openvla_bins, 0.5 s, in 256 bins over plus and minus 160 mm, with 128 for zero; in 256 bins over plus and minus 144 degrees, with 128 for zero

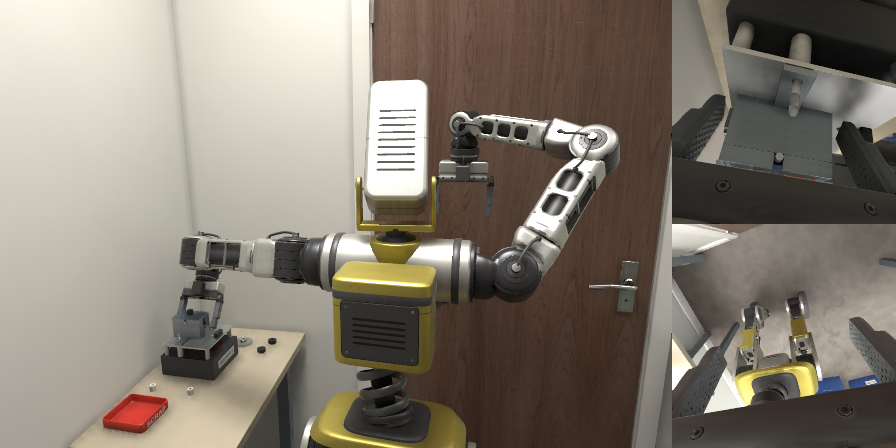R 308 -33 1175, 2 97 23, 96 4 -29, 110. L -407 288 1406, -12 93 -36, 97 3 -24, 100. Base. Camera 707, -2 -97 -23

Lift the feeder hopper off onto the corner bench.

128 128 128 128 128 128 255 128 128 128 128 128 128 170 128 128 128
